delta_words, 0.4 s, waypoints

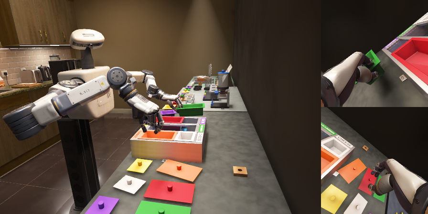R -56 289 721, 0 100 0, 97 0 -25, 30, tips 15 24 124, 24 69 125, 6 69 125, -10 40 66, -21 39 60. L 91 394 1265, 43 88 -19, -81 47 35, 0, tips 16 -42 124, 21 -57 126, 4 -53 125, -12 -50 122, -27 -52 108. Base. Camera 1282, -2 27 96, 100 6 0

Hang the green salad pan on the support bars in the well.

R right 0t500500500i500500500r500500500l500500500 L left 20 up 50 near 50 tipaway 0t502476489i499515494m500505497r501504498l500499500 B500499500
